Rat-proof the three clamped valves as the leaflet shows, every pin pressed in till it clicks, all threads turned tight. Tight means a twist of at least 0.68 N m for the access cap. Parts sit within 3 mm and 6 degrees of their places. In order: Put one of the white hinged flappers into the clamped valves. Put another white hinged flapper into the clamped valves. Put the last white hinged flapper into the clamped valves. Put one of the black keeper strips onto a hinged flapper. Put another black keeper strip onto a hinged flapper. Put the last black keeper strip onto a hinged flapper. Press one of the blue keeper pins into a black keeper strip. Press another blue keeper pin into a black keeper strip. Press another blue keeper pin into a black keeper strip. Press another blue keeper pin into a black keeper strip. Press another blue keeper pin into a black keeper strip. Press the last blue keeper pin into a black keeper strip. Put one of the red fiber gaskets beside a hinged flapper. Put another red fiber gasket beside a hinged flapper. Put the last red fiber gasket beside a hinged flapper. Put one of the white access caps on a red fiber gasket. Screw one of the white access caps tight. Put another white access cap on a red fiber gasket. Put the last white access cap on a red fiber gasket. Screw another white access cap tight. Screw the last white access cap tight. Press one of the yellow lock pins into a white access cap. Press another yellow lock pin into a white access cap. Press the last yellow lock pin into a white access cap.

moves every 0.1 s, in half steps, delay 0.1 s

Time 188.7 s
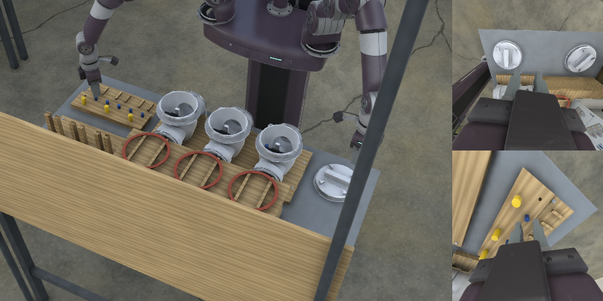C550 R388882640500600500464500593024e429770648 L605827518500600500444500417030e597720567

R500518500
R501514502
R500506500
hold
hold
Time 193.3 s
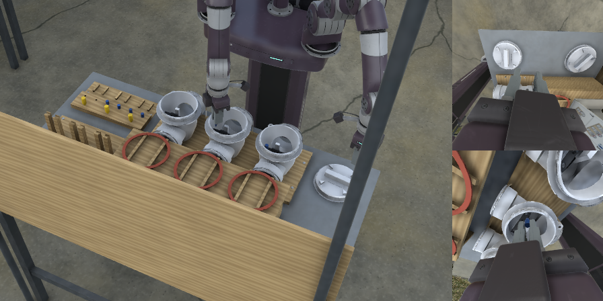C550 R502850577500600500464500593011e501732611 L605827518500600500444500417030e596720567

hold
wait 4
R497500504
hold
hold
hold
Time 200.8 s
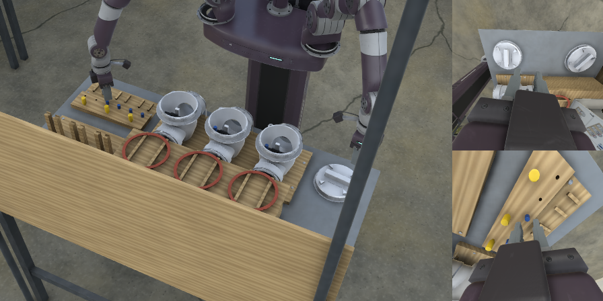C550 R400882635500600500464500593024e433765644 L605827518500600500444500417030e597720567

R501524502
R501514502
hold
hold
R503498501500500500476
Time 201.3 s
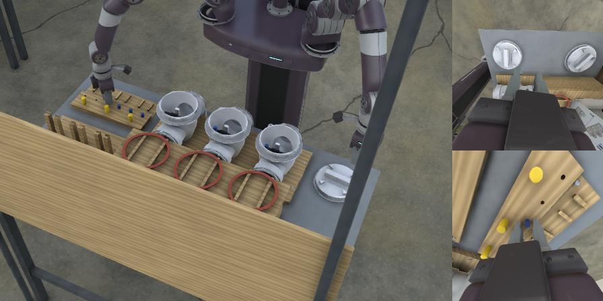C550 R399886635500600500464500593024e433768644 L605827518500600500444500417030e597720567

hold
R501498502
hold
hold
hold
R500480500
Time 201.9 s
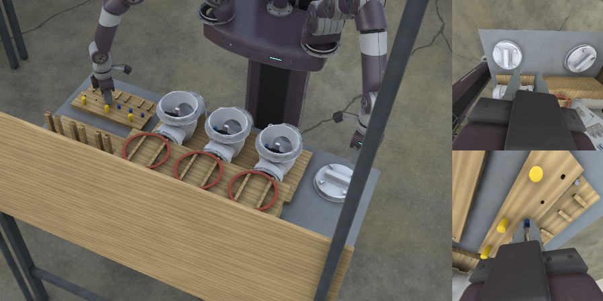C550 R399886635500600500464500593011e433768644 L605827518500600500444500417030e597720567

R502458499
R505432497
R512418493
R523404487
R537400480
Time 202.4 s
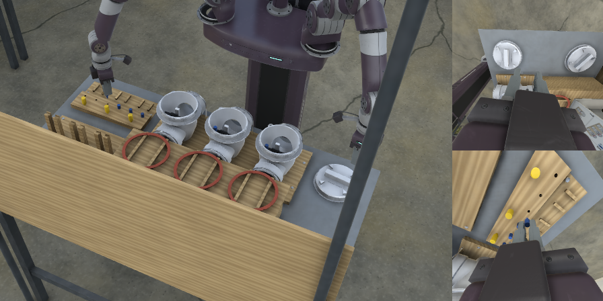C550 R402869633499600500464500593011e438753643 L605827518500600500444500417030e597720567

R552404469
R563412461
R572424456
R579432452e569440480
R585444446e571450479
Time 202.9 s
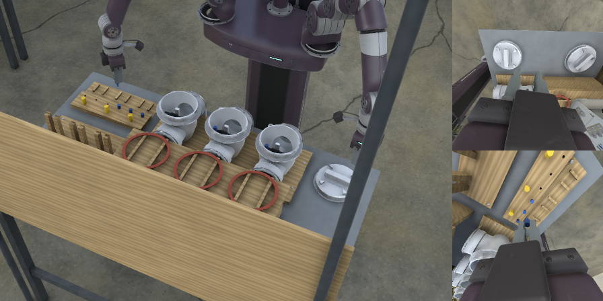C550 R418848623499600500464500593011e453733639 L605827518500600500444500417030e597721567

R590454444e568460478
R592466443
R593476442
R595484441
R595492441499500498500
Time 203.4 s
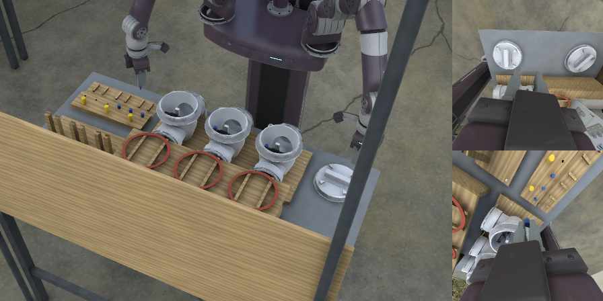C550 R439840609499600500464500593011e467725635 L605827518500600500444500417030e597720567

R589504446
R579518452
R557534466
R532544480
R514542492
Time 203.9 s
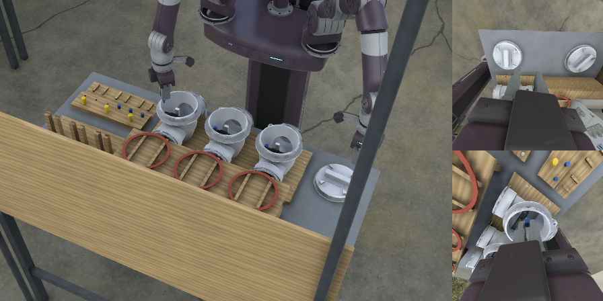C550 R459845596500600500464500593011e477727625 L605827518500600500444500417030e596720567

R504532500
R501518502
hold
hold
hold
R499510503
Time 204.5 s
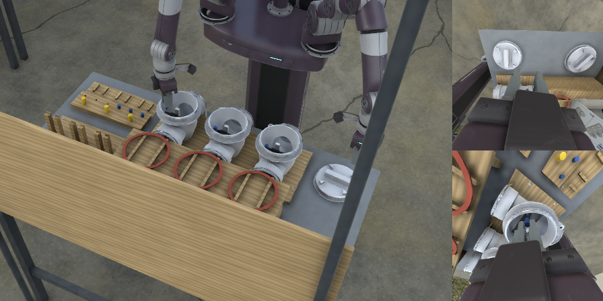C550 R459850596500600500464500593011e476731622 L605827518500600500444500417030e597720567

R498522501
R499524503
R499518503
R500516504500500500500
R499518503
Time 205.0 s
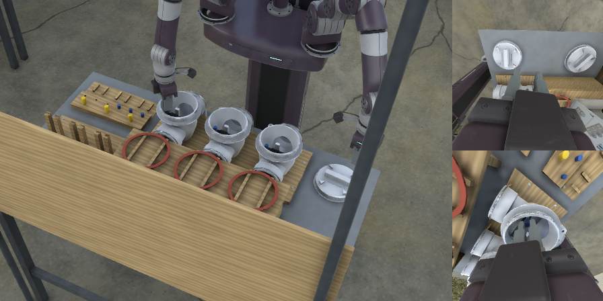C550 R459855596500600500464500593011e474734620 L605827518500600500444500417030e597720567

R501520502
R501520502
R501518502
hold
hold
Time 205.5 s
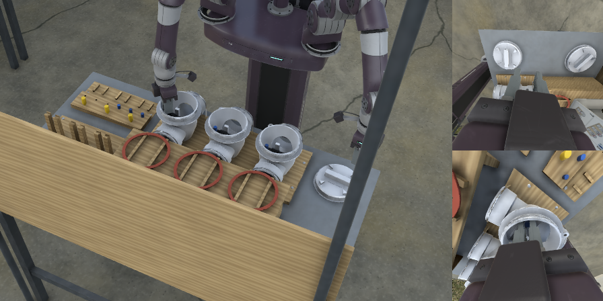C550 R459858596500600500464500593011e473737618 L605827518500600500444500417030e597720567

R501502502
R501496502
hold
R501494502
hold
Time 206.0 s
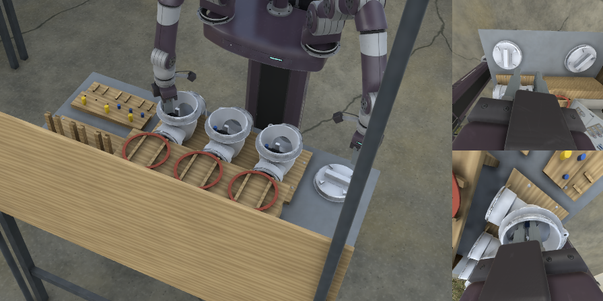C550 R459858596500600500464500593011e473736619 L605827518500600500444500417030e597720567

hold
R501496502500500500510
R501498502500500500506
hold
hold
hold
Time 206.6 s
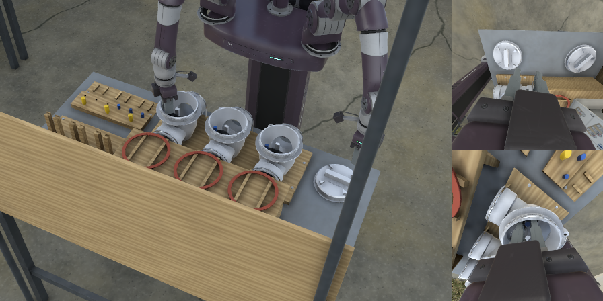C550 R459858596500600500464500593017e473736619 L605827518500600500444500417030e597720567

hold
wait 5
R498480505500498500500
R495460507500492500507
R479448521500466500500
R461452537500440500500
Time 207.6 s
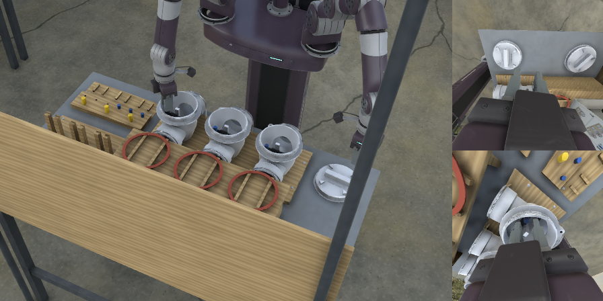C550 R458853596500600500459500591024e474733621 L605827518500600500444500417030e597720567

R443474554499426498500
R432498563499422498500
R430524564500420500500
R435542561501420502500
R443558554501420502500
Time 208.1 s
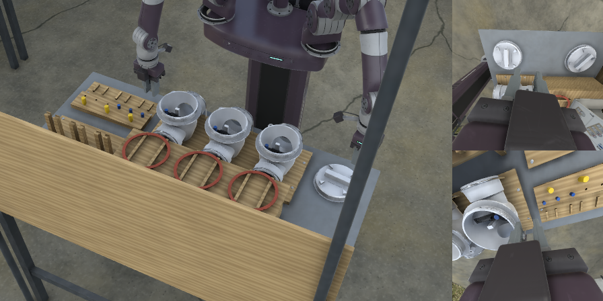C550 R443851610501600499411501546024e466730630 L605827518500600500444500417030e597720567

R453570547501420502500
R463580536501422502500
R474582528499426503500e460574502 Le500500500
R485574518499438503500
R492562511499454503500
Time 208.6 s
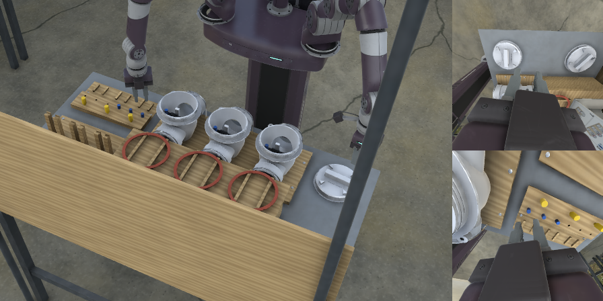C550 R432872620501600500403501475024e451749632 L605827518500600500444500417030e597720567

R498548505501474502500
R502534504
R501516502
hold
hold
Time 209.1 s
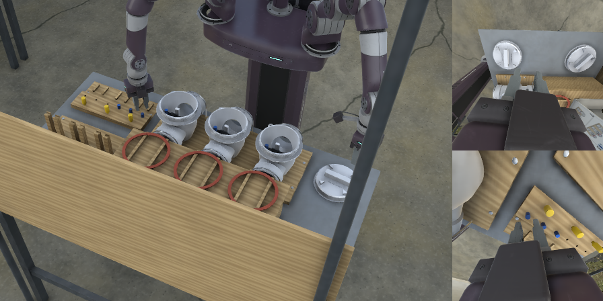C550 R432879621500600501407500464024e449755630 L605827518500600500444500417030e597720567

R501500502
R501502502
R500510500
R501518497497500499500
R500520496
R499520498
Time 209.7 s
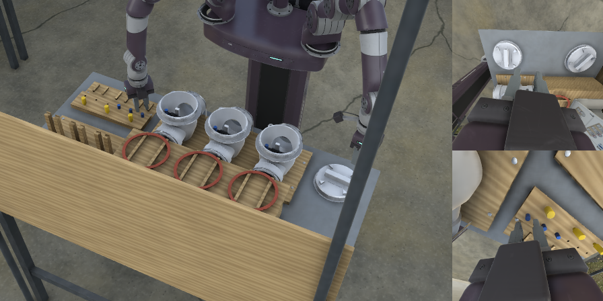C550 R432882620500600500407500464024e448759630 L605827518500600500444500417030e597720567

R500518500
R501516502
R501508502
hold
hold
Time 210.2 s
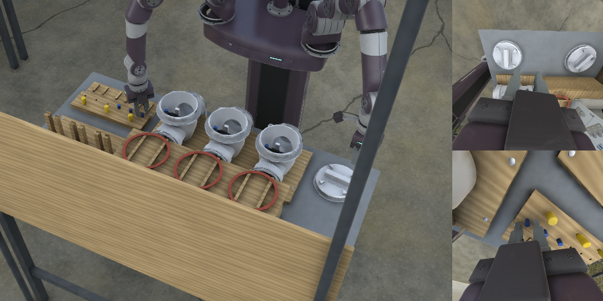C550 R432886620500600499407500464024e447762629 L605827518500600500444500417030e597720567

R501498502500500500476
hold
hold
hold
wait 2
R501482502
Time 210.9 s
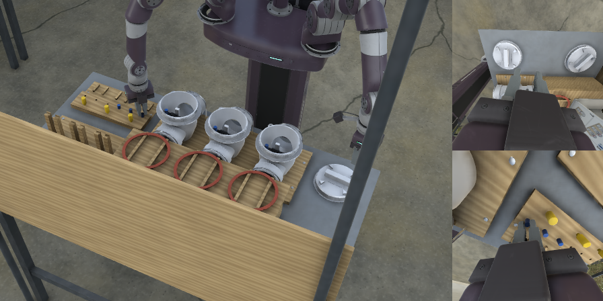C550 R432886620500600500407500464011e447762629 L605827518500600500444500417030e597720567

R501460502
R503438501
R506422499
R515406494
R522396490
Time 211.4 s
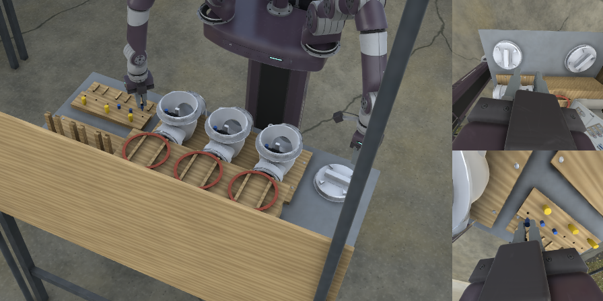C550 R434870619499600499407499464011e453746631 L605827518500600500444500417030e597720567

R534396483
R542400477
R555408472
R564418467
R575434461
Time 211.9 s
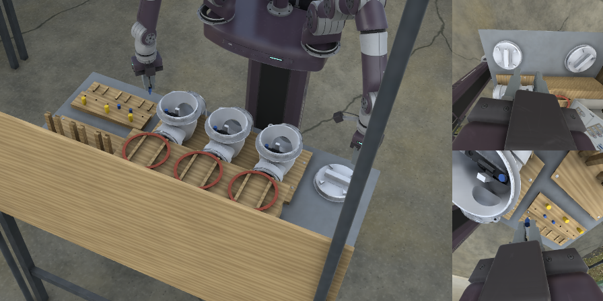C550 R446845612499600499407499464011e470726634 L605827518500600500444500417030e597720567

R583450456501500497500
R593468453
R596482450499500498500
R597492449
R599496448
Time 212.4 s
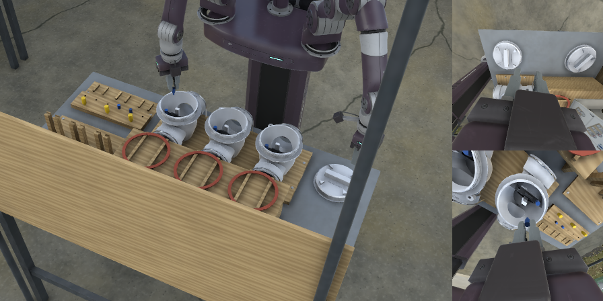C550 R469837599498600500407498464011e485720631 L605827518500600500444500417030e596720567

R598498450
R597498449
R599498448
R599500448
R600500449
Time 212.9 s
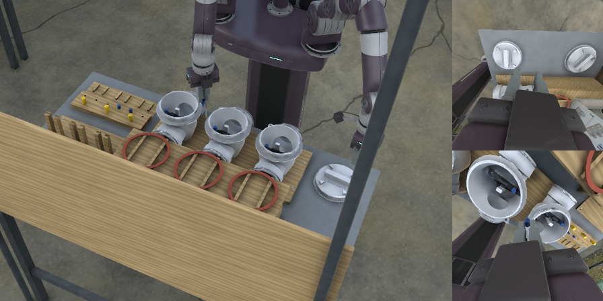C550 R492837587499600500407499464011e495721625 L605827518500600500444500417030e596720567

R599500448499500498500
R597500449
R599498448
R599498448
R599500448
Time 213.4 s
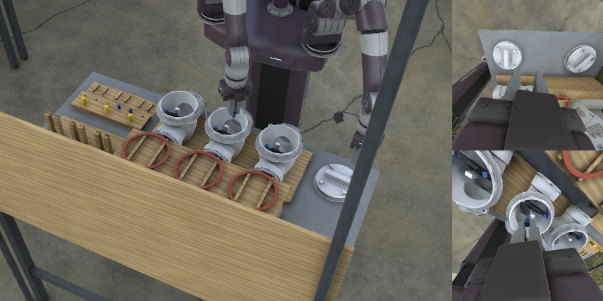C550 R518837573499600500407499464011e508725616 L605827518500600500444500417030e596720567

R599500448
R599500448
R599502448
R597506449
R587518454
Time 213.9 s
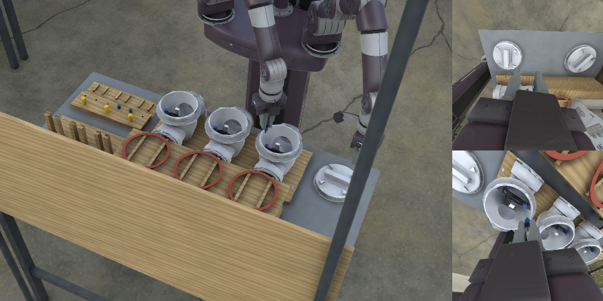C550 R546838558499600500407499464011e524736606 L605827518500600500444500417030e596720567

R573530462
R550542475
R529548486
R511542496
R503532501
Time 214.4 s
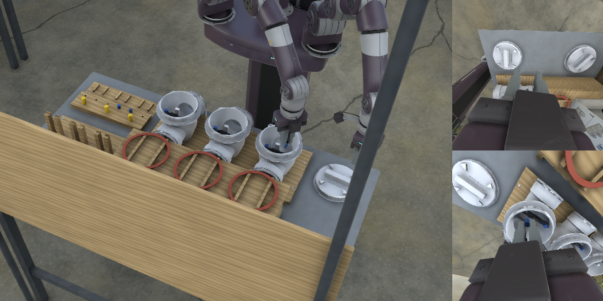C550 R557848551500600500407500464011e532748601 L605827518500600500444500417030e596720567

R499518503
hold
hold
hold
R500508504
R498520505
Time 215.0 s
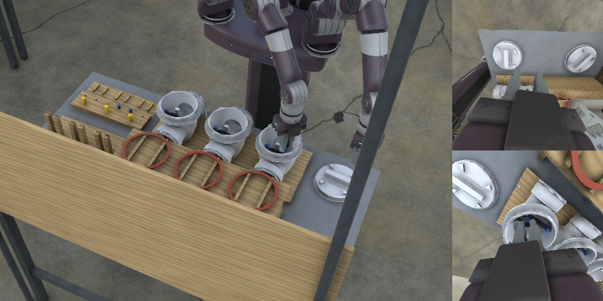C550 R558850551500600500407500464011e532750600 L605827518500600500444500417030e596720567

R497524504
R499520503500500500500
R499516503
R499518503
R499520503
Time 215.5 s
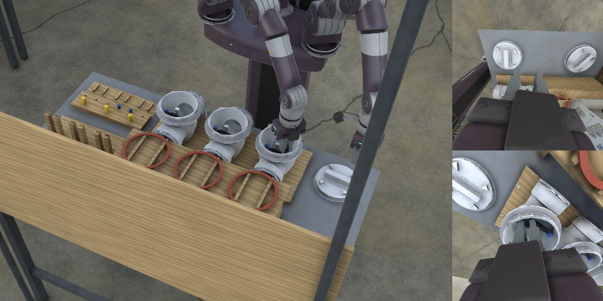C550 R557856551500600500407500464011e533754599 L605827518500600500444500417030e596720567

R499520503
R498520505
hold
hold
R498504505
R498496505
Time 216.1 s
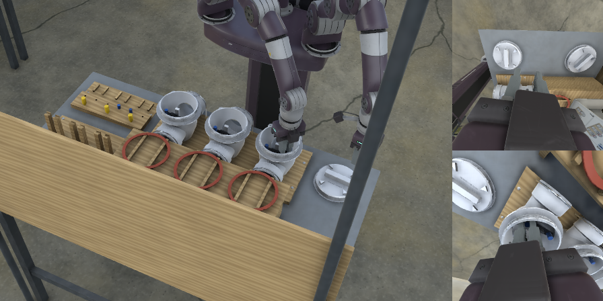C550 R557857551500600499407500464011e533755599 L605827518500600500444500417030e596720567

hold
hold
hold
hold
R499496503500500500510
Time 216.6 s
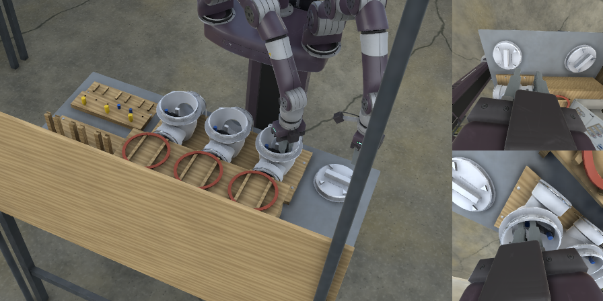C550 R557857552500600500407500464011e533755599 L605827518500600500444500417030e596720567

R499498503500500500506
hold
hold
hold
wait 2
R497478504
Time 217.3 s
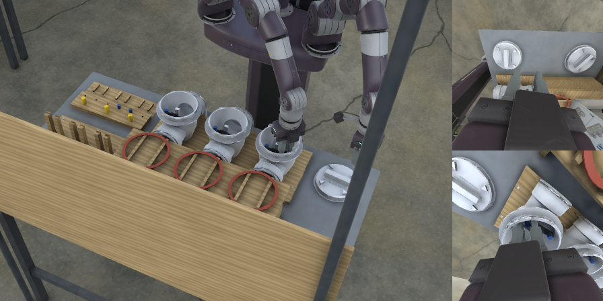C550 R557857551500600500407500464017e533755599 L605827518500600500444500417030e596720567

R490456508
R468444520
R441446535502500499507
R418460545
R404480553
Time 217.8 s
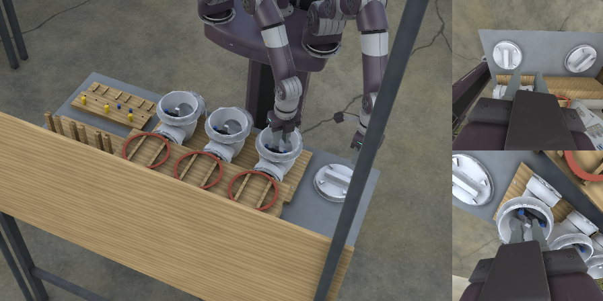C550 R549847556501600500407500464024e526741604 L605827518500600500444500417030e596720567

R398494556
R399498558
R399498558
R398498559
R397498557
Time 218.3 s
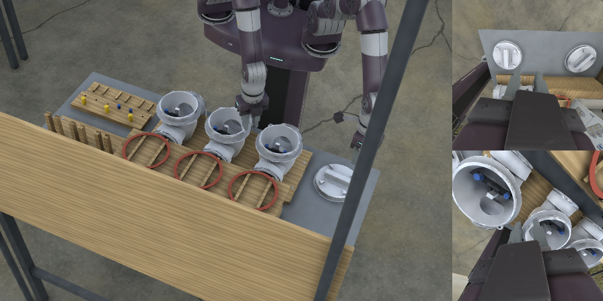C550 R526845568501600500407501464024e514733609 L605827518500600500444500417030e596720567

R397498557
R397498557
R399500558
R399500558
R399500558501500502500
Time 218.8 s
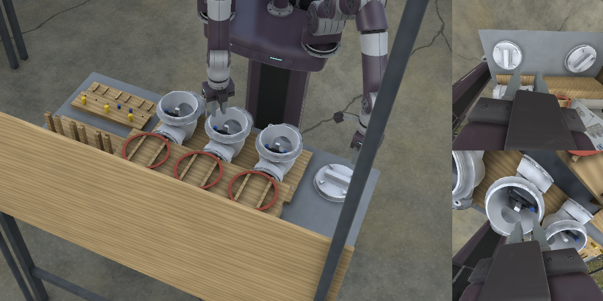C550 R497845584501600500407501464024e497726617 L605827518500600500444500417030e597720567

R398500556
R398502556
R398502556
R399504558501500502500
R398508556
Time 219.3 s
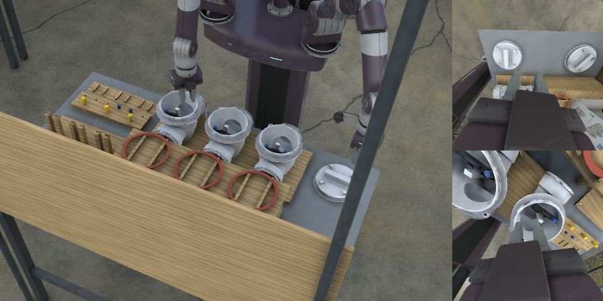C550 R471846598501600500407501464024e481725624 L605827518500600500444500417030e597720567

R398512556
R400520555
R402526554e438530528 Le500500500
R404536553501500502500
R405542552
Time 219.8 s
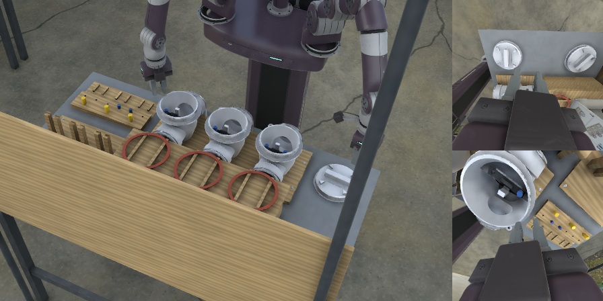C550 R446851611501600500407501464024e464731631 L605827518500600500444500417030e597720567

R409552550
R414560547
R428568540
R443572534
R462572523
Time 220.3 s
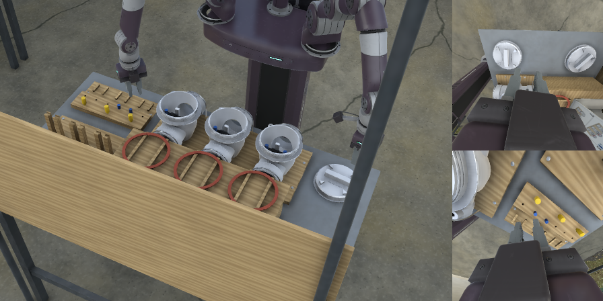C550 R426864622502600500407501464024e449743634 L605827518500600500444500417030e597720567

R478564514
R492548507
R497534504
R501516502
hold
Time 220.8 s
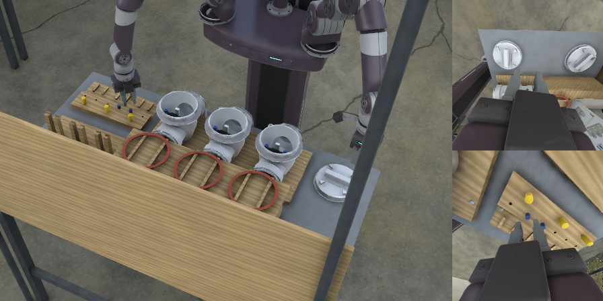C550 R421879625501600500407501464024e442756635 L605827518500600500444500417030e597720567

hold
R499514503498500501500
R499528503
R501532502
R501526502
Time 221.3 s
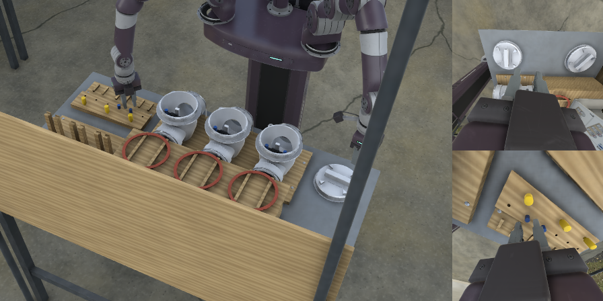C550 R421883625500600500407500464024e441761634 L605827518500600500444500417030e597720567

R501514502
hold
hold
R501498502500500500476
hold
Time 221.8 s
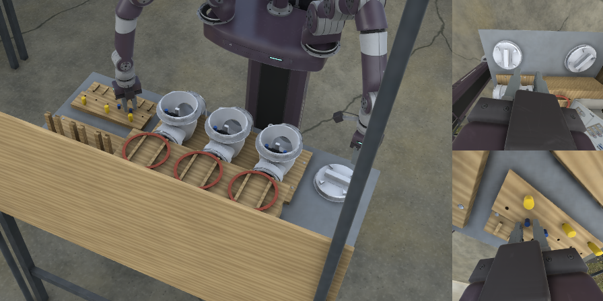C550 R421886625500600500407500464024e441763634 L605827518500600500444500417030e597720567

hold
hold
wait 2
R501480502
R503458501
R506434499
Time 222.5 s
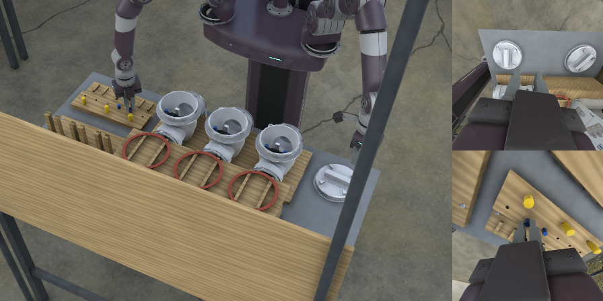C550 R421884625500600500407500464011e441762634 L605827518500600500444500417030e597720567

R513416495500500500500
R525402488
R539400480
R554404470
R567412463
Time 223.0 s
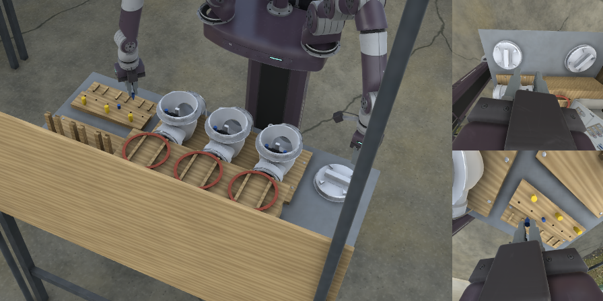C550 R428858621499600500407498464011e453737635 L605827518500600500444500417030e597720567

R576422460
R583432456
R588444452
R593454449
R596466447
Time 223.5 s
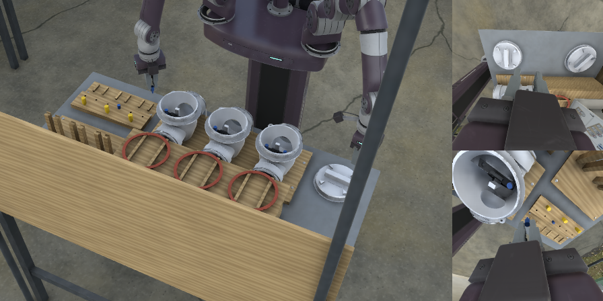C550 R447843610498600500407498464011e469725632 L605827518500600500444500417030e597720567

R598474446
R600482445499500498500
R600488445
R602494444
R602498444
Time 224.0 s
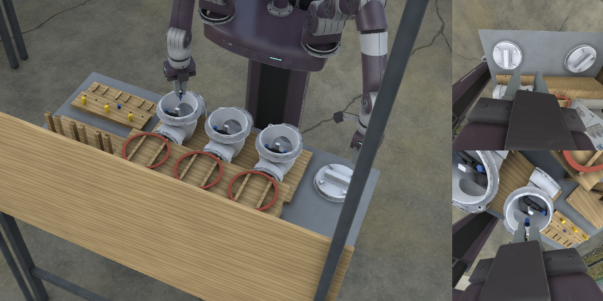C550 R476838593498600500407498464011e488720626 L605827518500600500444500417030e596720567

R602498444
R602500444
R602502444
R601504442
R594512446
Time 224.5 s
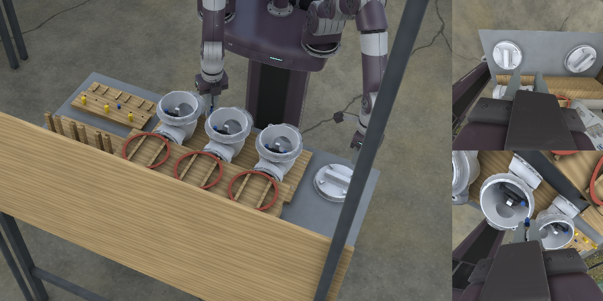C550 R502838578499600500407499464011e501723617 L605827518500600500444500417030e597720567

R581524456
R557540471
R532548484499500498500
R513546495
R503534501
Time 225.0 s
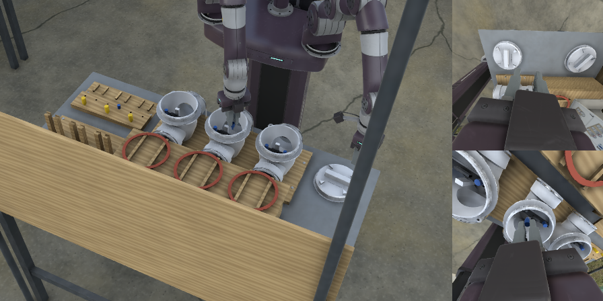C550 R515848571499600500407500464011e509732608 L605827518500600500444500417030e596720567

R499518503
hold
hold
hold
R498512501
R498522501
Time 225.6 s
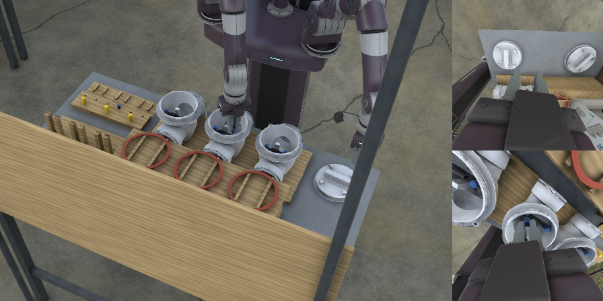C550 R515850571500600500407500464011e509735607 L605827518500600500444500417030e597720567

R499522503
R500518504
R500516504
R500518504
R499522503
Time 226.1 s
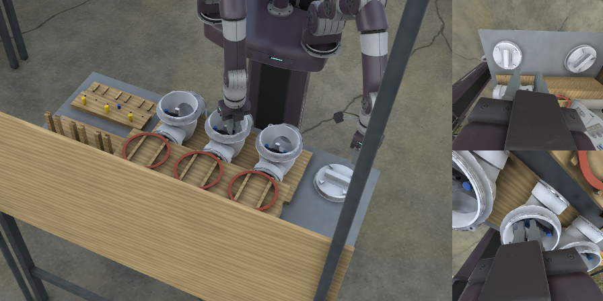C550 R515856570500600499407499464011e510738605 L605827518500600500444500417030e596720567

R499522503
R500520504
hold
hold
R500504504
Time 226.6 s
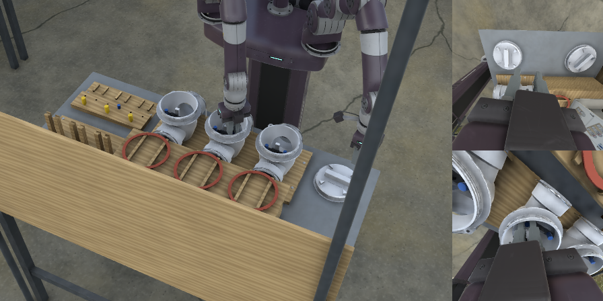C550 R515858570499600499407499464011e510740604 L605827518500600500444500417030e597720567

R500498504
R500496504
hold
hold
R499498503500500500510
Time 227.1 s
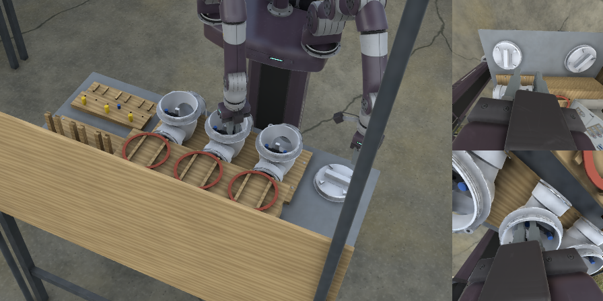C550 R515858570499600500407499464011e510739604 L605827518500600500444500417030e597720567

R499498503502500499506
hold
hold
hold
hold
